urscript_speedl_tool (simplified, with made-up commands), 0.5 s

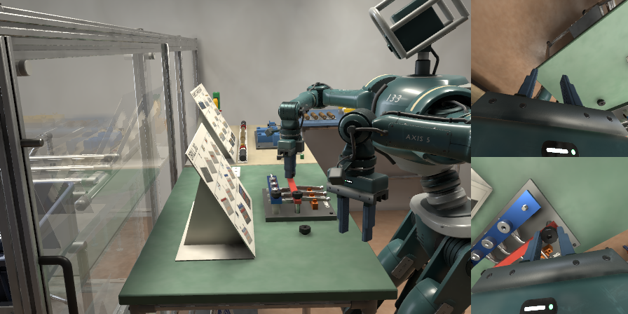R 169 416 1436, 0 100 0, 46 0 89, 31. L 224 359 817, 0 100 0, -61 0 79, 46. Base. Camera 493, -1 24 97, 100 4 0

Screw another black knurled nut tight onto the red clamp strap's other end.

right: speedl(in_tool([0.000, 0.000, 0.000, 0.00, 0.00, 0.38]), a=5)
right: rq_move(255)
left: speedl(in_tool([0.000, 0.000, 0.000, 0.00, 0.00, 0.00]), a=5)
left: rq_move(149)
set_base([0.000, 0.000, 0.000])
